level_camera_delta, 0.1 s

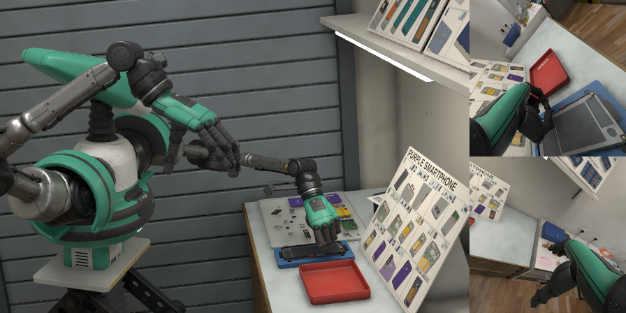R -88 349 1201, 0 100 0, 97 0 -25, 96, tips 15 -12 123, 21 106 124, 4 106 125, -13 107 122, -28 104 102. L 159 769 1782, 15 99 1, -18 2 98, 0, tips 18 -39 107, 20 -53 108, 7 -45 63, -10 -43 56, -22 -42 51. Base. Camera 1650, -2 27 96, 100 9 0

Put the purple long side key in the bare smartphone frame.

R500500500 L501504501499500499500t501488493i501511493m500500500r500500500l500500500
